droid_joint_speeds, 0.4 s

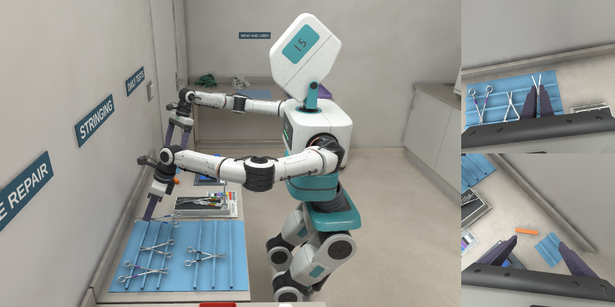R joints 86 32 -67 72 -100 87 0, 632 -168 125, 28 23 -93, 62 -78 0, 112. L joints 99 39 -100 73 -95 68 -146, 665 273 77, 40 -1 -92, -3 -100 0, 8. Torso joints 312. Base. Camera 387 1240 778, -1 -90 -43, -100 1 0

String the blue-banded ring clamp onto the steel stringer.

[0.00, 0.00, 0.00, 0.00, 0.00, 0.00, 0.00, 0.13, 0.28, 0.08, 0.07, 0.67, -0.01, 0.34, 0.60, 1.00, 0.000, 0.000, 0.000, 0.000]
